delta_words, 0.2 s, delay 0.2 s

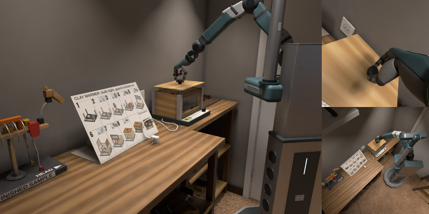R 122 237 1501, 1 100 0, -87 1 49, 16, tips 14 26 124, 15 68 125, 6 45 63. Base. Camera 471, 0 27 96, 100 0 0

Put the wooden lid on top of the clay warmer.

R left 9 down 10 away 6 tipaway 0 close 15t504536484i506465485m500500500 B500500500
